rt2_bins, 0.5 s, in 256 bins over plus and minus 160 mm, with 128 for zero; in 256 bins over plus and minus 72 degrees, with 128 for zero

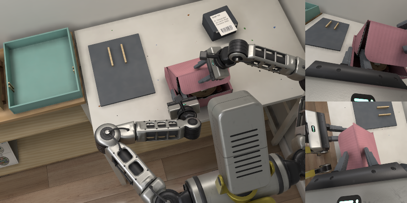R 486 -34 207, 23 51 -83, 97 -3 25, 48. L 475 58 134, 92 -4 -39, -4 -100 0, 24. Base. Camera -169 256 1446, 43 -7 -90, -28 -96 -6

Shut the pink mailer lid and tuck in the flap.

0 125 127 132 128 125 129 146 112 141 138 128 129 127 199 128 128 128
